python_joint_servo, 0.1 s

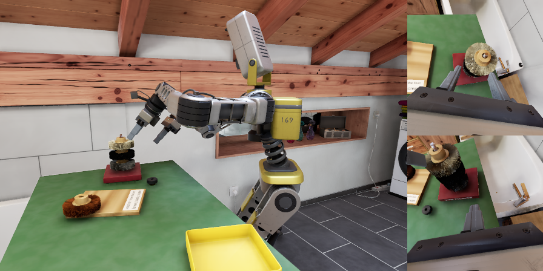R joints 54 12 -55 111 -150 89 38, 485 46 118, 59 37 -72, 53 -85 0, 0. L joints 94 54 -84 116 -118 77 71, 524 199 179, 64 -3 -77, 8 -99 11, 62. Torso joints 390. Base. Camera 117 1124 374, 14 -97 -20, -99 -14 0
right.servo_j([0.939, 0.213, -0.955, 1.933, -2.613, 1.556, 0.656])
right.gripper.move(0.000)
left.servo_j([1.648, 0.935, -1.466, 2.016, -2.056, 1.351, 1.243])
left.gripper.move(0.062)
torso.move(0.390)
base.move(0.000, 0.000, 0.000)

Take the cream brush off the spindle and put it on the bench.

left.servo_j([1.667, 0.916, -1.471, 2.014, -2.115, 1.315, 1.142])
